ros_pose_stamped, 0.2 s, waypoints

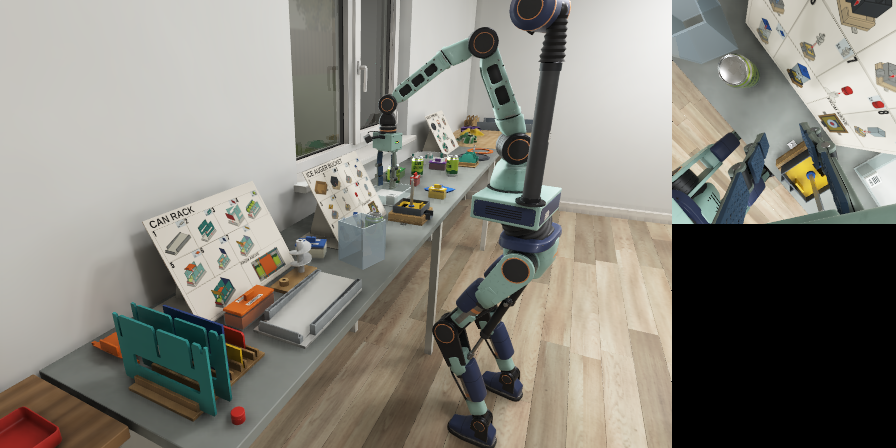R 416 207 198, 0 0 -100, 98 -19 0, 52. Base. Camera -420 1532 620, 59 -72 -35, -78 -63 -2
pose: {position: {x: 0.4158, y: 0.2067, z: 0.1982}, orientation: {x: -0.772, y: -0.635, z: -0.001, w: 0.000}}
gripper: {position: 0.0521}
base: {forward: 0.0000, left: 0.0000, turn_left: 0.000}

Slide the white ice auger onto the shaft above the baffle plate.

pose: {position: {x: 0.4166, y: 0.2065, z: 0.1993}, orientation: {x: -0.772, y: -0.635, z: -0.001, w: 0.000}}
base: {forward: 0.0009, left: 0.0317, turn_left: 0.000}
